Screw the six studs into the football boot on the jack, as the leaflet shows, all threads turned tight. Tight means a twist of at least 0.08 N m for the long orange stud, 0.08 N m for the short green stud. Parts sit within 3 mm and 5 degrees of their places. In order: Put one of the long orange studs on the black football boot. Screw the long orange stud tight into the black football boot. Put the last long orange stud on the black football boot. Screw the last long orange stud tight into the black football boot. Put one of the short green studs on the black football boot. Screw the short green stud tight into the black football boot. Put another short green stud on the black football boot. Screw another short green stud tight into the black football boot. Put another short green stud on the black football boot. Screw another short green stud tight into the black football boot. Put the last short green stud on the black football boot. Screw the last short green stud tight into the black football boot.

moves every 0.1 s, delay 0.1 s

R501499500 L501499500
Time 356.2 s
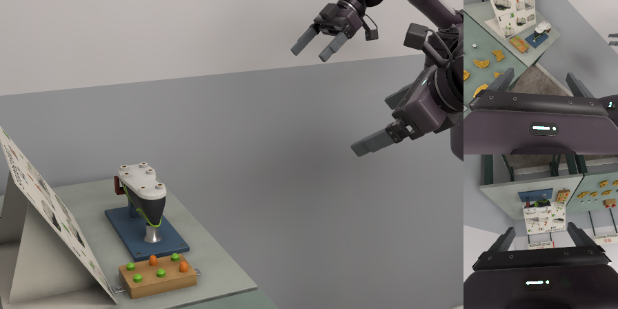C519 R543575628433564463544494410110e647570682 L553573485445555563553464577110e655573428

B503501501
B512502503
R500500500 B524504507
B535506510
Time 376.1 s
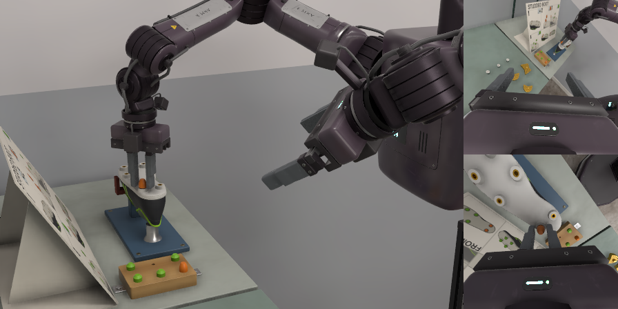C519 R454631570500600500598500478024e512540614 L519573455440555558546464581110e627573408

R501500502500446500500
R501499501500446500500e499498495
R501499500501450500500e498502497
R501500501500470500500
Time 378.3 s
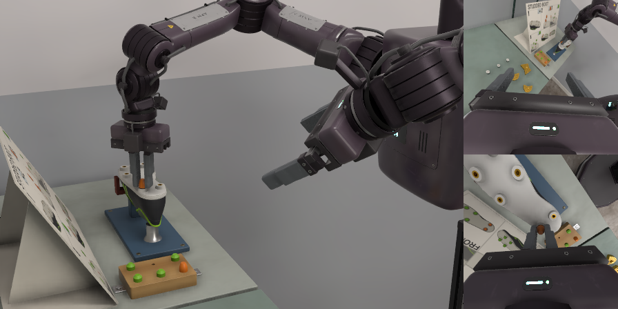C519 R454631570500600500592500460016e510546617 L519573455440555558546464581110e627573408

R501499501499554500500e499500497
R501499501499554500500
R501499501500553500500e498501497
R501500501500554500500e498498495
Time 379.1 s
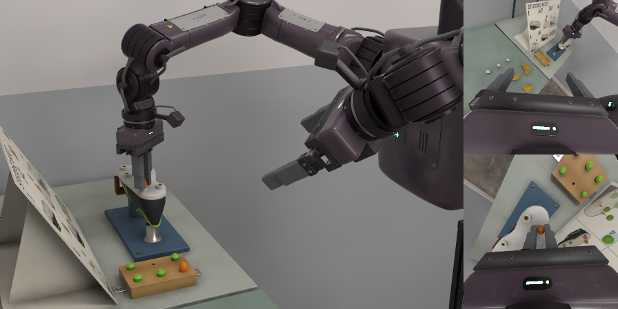C519 R455631570500600500451500413016e510547617 L519573455440555558546464581110e627573408

R500500502500554500500e498499495
R501500502500554500500e498500496
R501499502500554500500e499498496
R501500502500554500500
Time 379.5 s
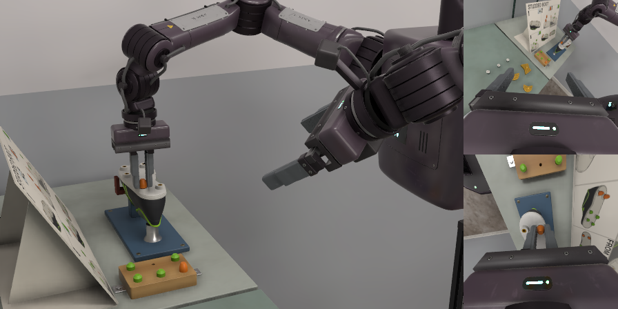C519 R454631570500600500405500467016e510547617 L519573455440555558546464581110e627573408

R501500502500554500500e498500496
R501500502500554500500
R501500502500554500500e498501496
R501500502500554500500e499496494
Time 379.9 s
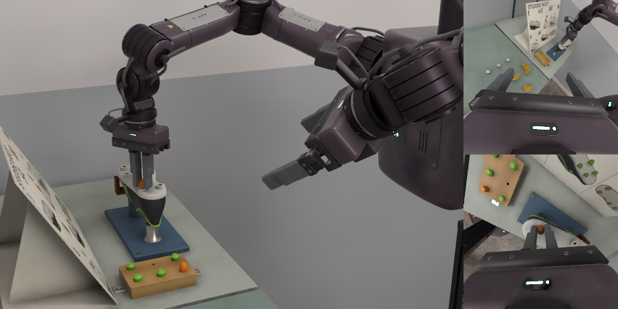C519 R454631570500600500418500557016e510547618 L519573455440555558546464581110e627573408

R501500502500554500500
R501500501500554500500
R501500501500554500500e496506497
R501500501500550500500e499497496
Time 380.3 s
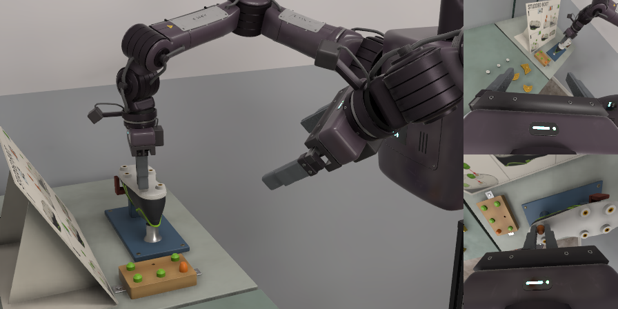C519 R454631570500600500488500599016e510548618 L519573455440555558546464581110e627573408

R501500501501531500500
hold
R501499501500501500500
hold
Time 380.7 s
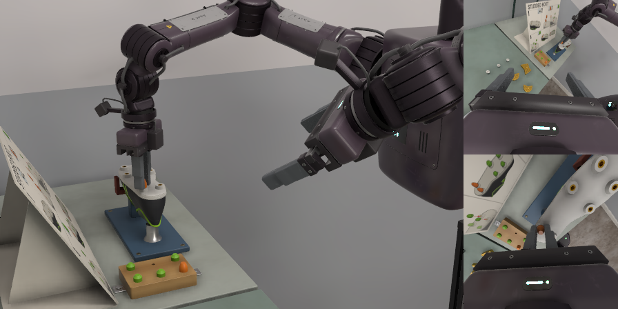C519 R454631570500600500535500594016e510548617 L519573455440555558546464581110e627573408

R501499501500500501510
R501499501500500501508
R501500501500500500500
hold
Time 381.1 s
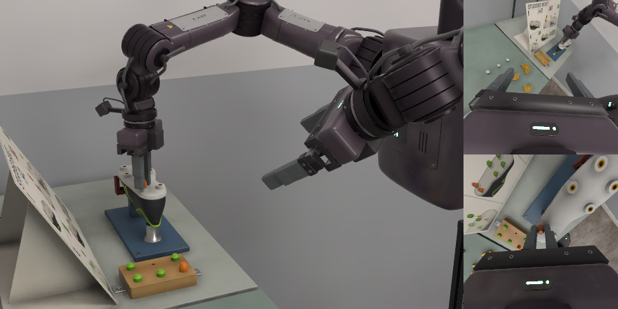C519 R454631570500600500535500594016e510548618 L519573455440555558546464581110e627573408

hold
R501499501
R501499501500496500500
R501499501500477500500
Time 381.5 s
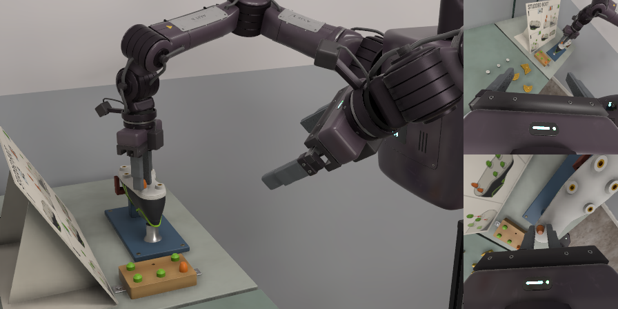C519 R454631570500600500535500594024e510548617 L519573455440555558546464581110e627573408

R501499500500456500500e500493494
R502499500500447500500
R502499501500447500500e501491494
R501500501500447500500
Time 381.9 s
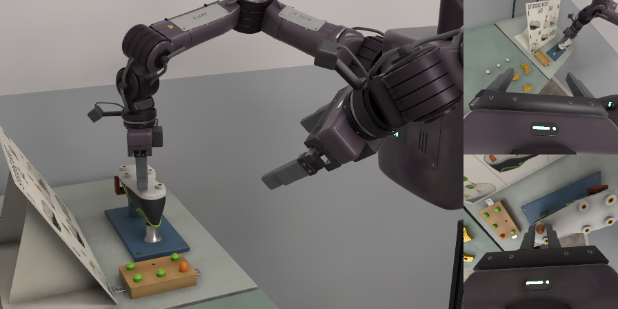C519 R454631570500600500480500598024e510545617 L519573455440555558546464581110e627573408

R500499501500446500500
R501500501501446500500e501490492
R501499500500446501500e500494494
R502499500500446500500
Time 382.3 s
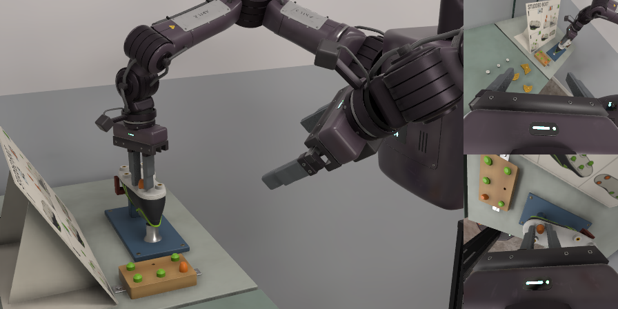C519 R454631570500600500414500551024e511541615 L519573455440555558546464581110e627573408

R501499501500446500500e498502497
R501499501500446500500
R501500502501446500500e498501497
R501499501501446501500
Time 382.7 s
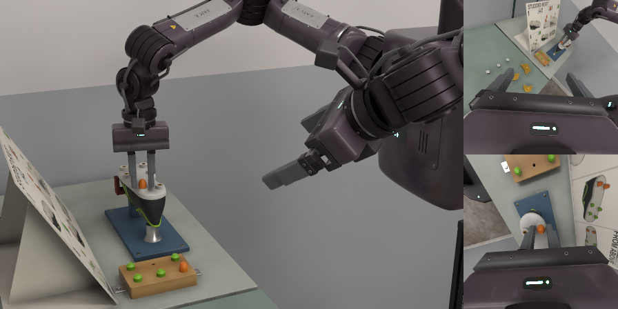C519 R455631570500600500405500470024e512541615 L519573455440555558546464581110e627573408

R501500501500446500500e498501497
R501499500500446500500
R501500501500447500500e498502497
R501499501500446500500
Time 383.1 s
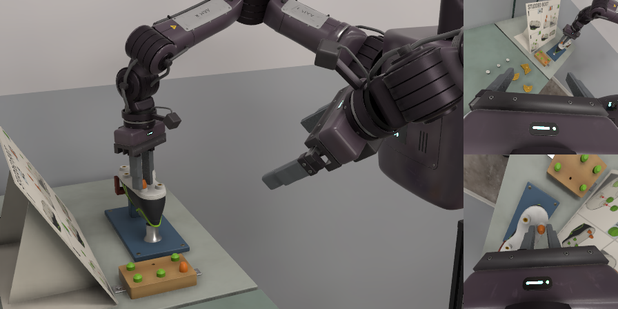C519 R454631570500600500458500409024e512540614 L519573455440555558546464581110e627573408

R501500501500446500500e498502498
R501499500500446500500
R501499501500446500500e498501497
R501499501500446500500e498502498
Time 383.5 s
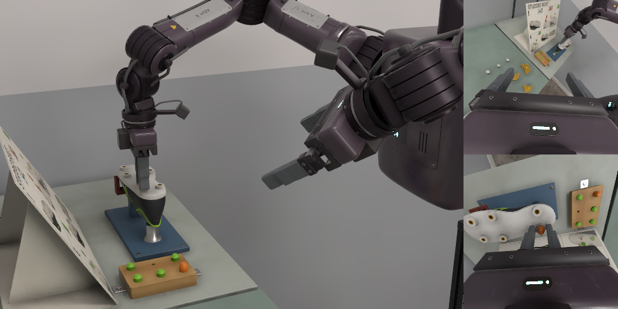C519 R454631570500600500529500404024e512540614 L519573455440555558546464581110e627573408

R501500501500446500500e498503498
R501500501501446500500
R501499501501446500500e498501497
R501499500500446500500
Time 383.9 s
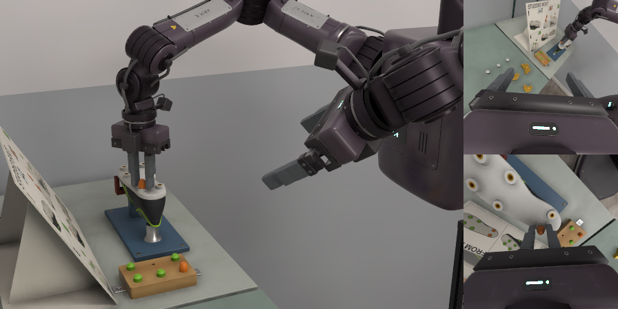C519 R454631570500600500595500468024e512540614 L519573455440555558546464581110e627573408

R501500501500446500500
R501499501500446500500e499500497
R501499501500450500500
R501500501500470500500
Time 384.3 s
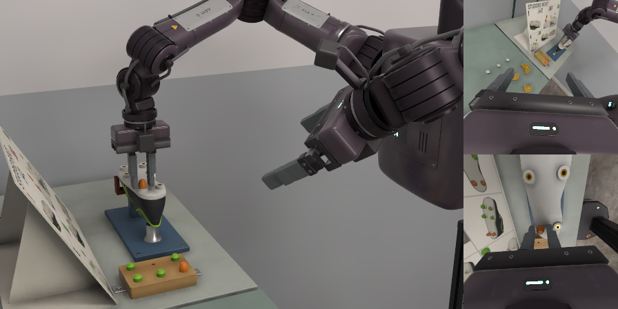C519 R454631570500600500587500549024e512540614 L519573455440555558546464581110e627573408

R501499500500490500500
hold
R501499501
R501499501500501500476
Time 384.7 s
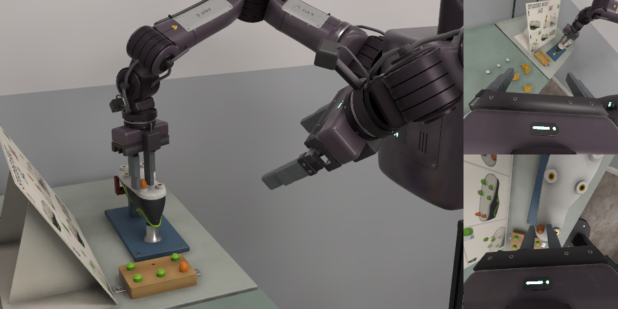C519 R454631570500600500571500571024e512539614 L519573455440555558546464581110e627573408

hold
hold
hold
hold
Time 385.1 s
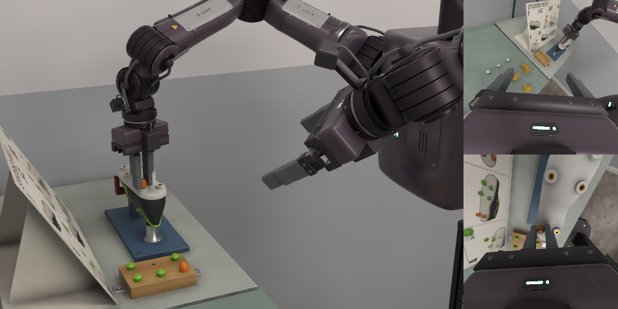C519 R454631570500600500571500570016e512539614 L519573455440555558546464581110e627573408

hold
R501500501500504500500
R501500501500523500500
R501500501500543500500
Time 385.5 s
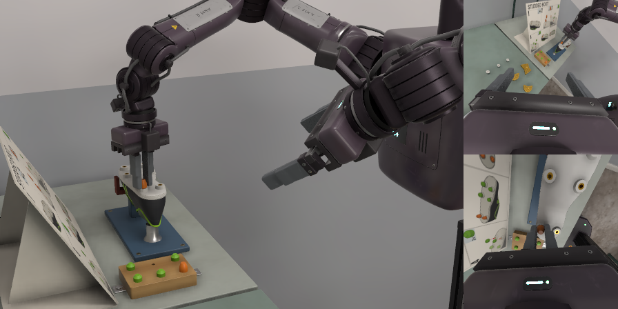C519 R454631570500600500576500565015e512539614 L519573455440555558546464581110e627573408

R501500501500552500500
R501500501500554500500
R501500501499554501500
R501500501499554501500
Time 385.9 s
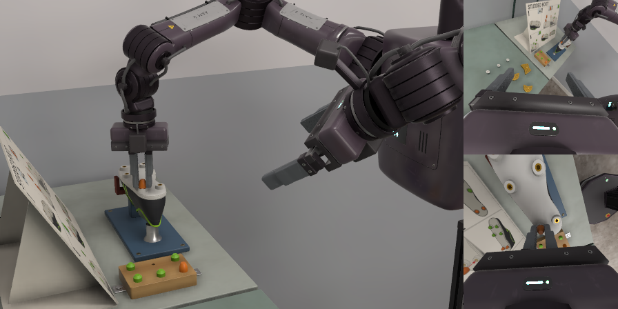C519 R454631570500600500600500501015e511543615 L519573455440555558546464581110e627573408

R501500501500554500500
R501500501500554500500e497506499
R501500501500553501500e499500498
R501500501500553501500e499499497
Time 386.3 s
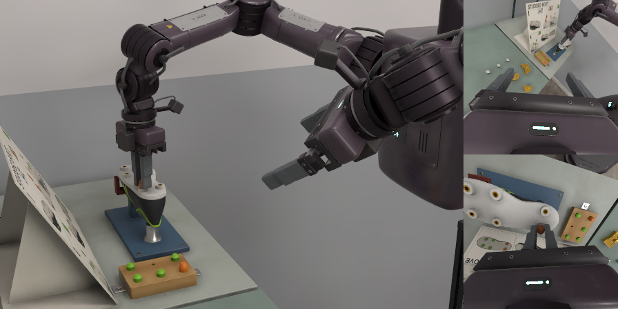C519 R454631570500600500568500426015e510547617 L519573455440555558546464581110e627573408

R501500501500554501500e499499497
R501500501500554500500e499499497
R501500501500554500500
R501500501500554500500e499500497
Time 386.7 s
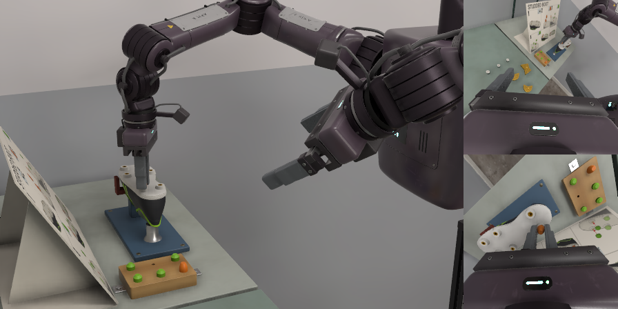C519 R455631570500600500481500402015e510547617 L519573455440555558546464581110e627573408

R501500501500554500500
R501500501500554501500e499499497
R501500502500554500500e499498497
R501500502500554500500
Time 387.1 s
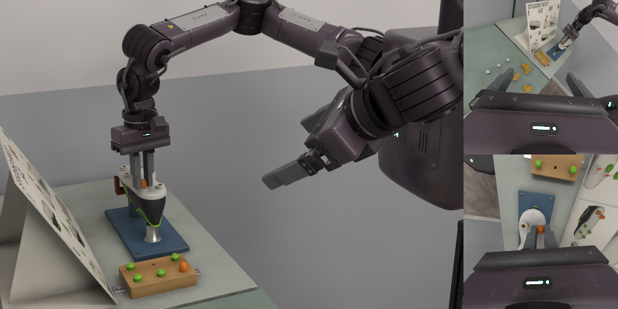C519 R455631570500600500414500448015e510547617 L519573455440555558546464581110e627573408

R501500502500554500500e498500496
R501500502500554500500
R501500502500554500500e499499496
R501500501500554500500e499498496
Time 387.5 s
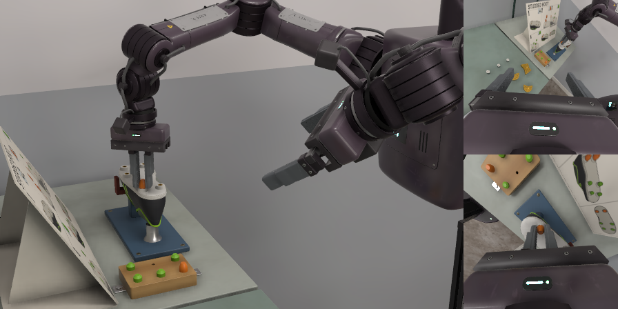C519 R454631570500600500404500529015e510547617 L519573455440555558546464581110e627573408

R501500501500554500500
R501500501500554500500e499500497
R501500501500554500500
R501500501500554501500e498503498
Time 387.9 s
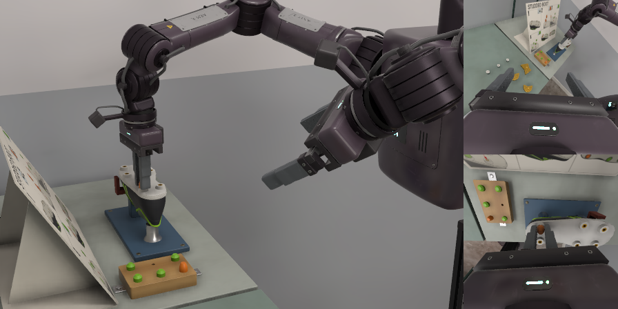C519 R454631570500600500449500586015e510547617 L519573455440555558546464581110e627573408

R501500501500554501500
R501500501500550500500
R501500501500531500500
R501500501500510500500
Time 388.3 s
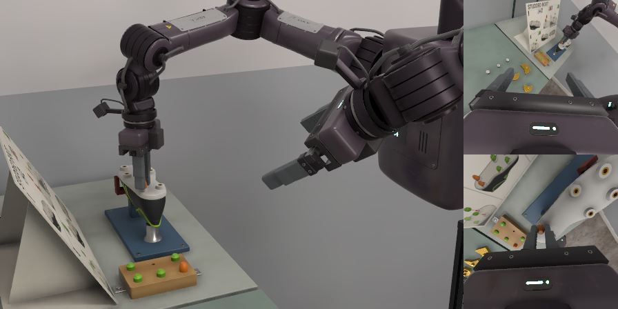C519 R454631570500600500527500596015e509550618 L519573455440555558546464581110e627573408

hold
hold
R501500501500500500510
R501500501500500500509
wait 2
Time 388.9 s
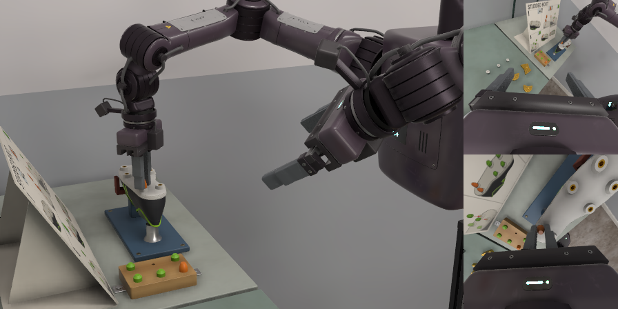C519 R454631570500600500535500594017e509550618 L519573455440555558546464581110e627573408

R501499501
hold
R501499501500490500500
R501499500500471500500e500495496
R501499500500459500500
